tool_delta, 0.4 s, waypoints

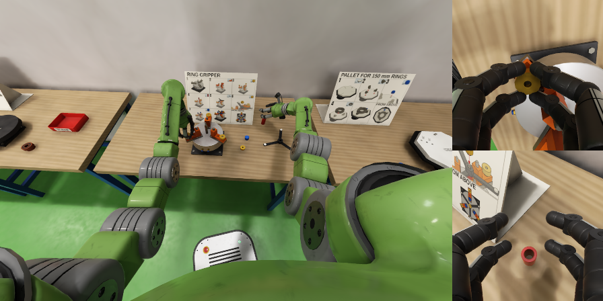R 237 628 713, -47 62 63, 80 0 60, 40, tips 18 -28 147, 18 28 147, -18 28 146, -18 -28 147. L -199 597 500, 0 100 0, 25 0 97, 3, tips 19 9 146, 18 -10 145, -18 -9 145, -18 10 146. Base. Camera 732, 0 83 56, 100 0 0

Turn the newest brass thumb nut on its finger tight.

R500500500500500500500t500500500i500500500m500500500r500500500 L500499499500500533513t499508501i500493501m500492501r500508501 B500500500
